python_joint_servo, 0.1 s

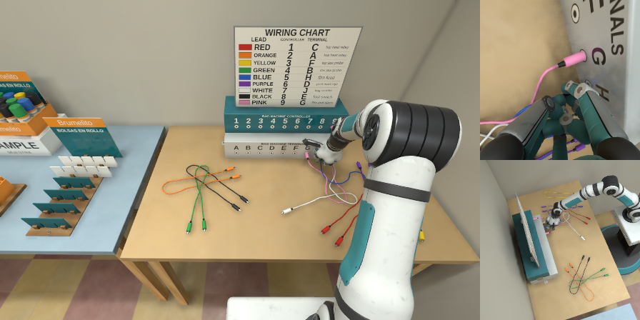R joints 16 35 95 10 32 49, 691 -161 875, 33 0 -95, 29 -95 10, 16, tips 0 24 107, 15 -6 149, 9 13 149, 4 -7 127, 22 9 81. Torso joints 608. Base. Head 0 45. Camera 24 186 1557, 71 0 -71, 0 -100 0
arm.servo_j([0.286, 0.611, 1.653, 0.168, 0.563, 0.848])
arm.gripper.move(0.016)
arm.move_thumb(0.000, 0.024, 0.107)
arm.move_index(0.015, -0.006, 0.149)
arm.move_middle(0.009, 0.013, 0.149)
arm.move_ring(0.004, -0.007, 0.127)
arm.move_little(0.022, 0.009, 0.081)
torso.move(0.608)
base.move(0.000, 0.000, 0.000)
head.move(0.001, 0.785)

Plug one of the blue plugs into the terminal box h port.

arm.servo_j([0.286, 0.612, 1.653, 0.168, 0.562, 0.849])
arm.gripper.move(0.021)
arm.move_thumb(0.000, 0.028, 0.100)
arm.move_index(0.010, -0.001, 0.148)
arm.move_middle(0.006, 0.007, 0.148)
arm.move_ring(0.009, -0.013, 0.115)
arm.move_little(0.020, 0.007, 0.093)
